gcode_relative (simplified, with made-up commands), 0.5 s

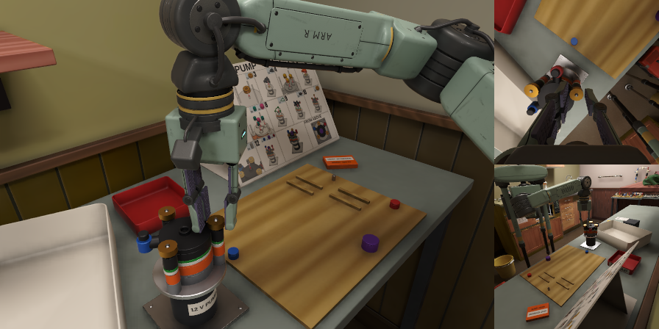R 567 261 960, 0 0 -100, -55 -84 0, 29. Base. Camera 200 349 1237, 83 -31 -47, -36 -93 -2

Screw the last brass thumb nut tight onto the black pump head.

G91 G1 X0.1 Y-0.4 Z0.4 A0.2 B0.2 C13.2 S12.7
